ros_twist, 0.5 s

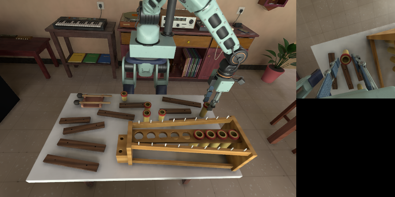R 382 321 849, 0 -1 -100, 100 1 0, 49. Base. Camera 882 -42 1376, -71 6 -71, 3 100 5

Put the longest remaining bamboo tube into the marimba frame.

twist: {linear: {x: 0.000, y: 0.000, z: -0.001}, angular: {x: 0.00, y: 0.00, z: 0.00}}
gripper: {position: 0.030}
cmd_vel: {linear: {x: 0.000, y: 0.000}, angular: {z: 0.000}}
